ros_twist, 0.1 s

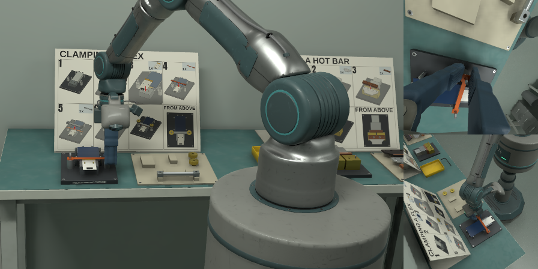R 580 288 38, -18 1 -98, -98 5 18, 15. Camera -1053 498 727, 90 -25 -34, -24 -97 7

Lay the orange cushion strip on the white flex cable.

twist: {linear: {x: 0.000, y: 0.000, z: 0.003}, angular: {x: 0.00, y: 0.00, z: 0.00}}
gripper: {position: 0.029}
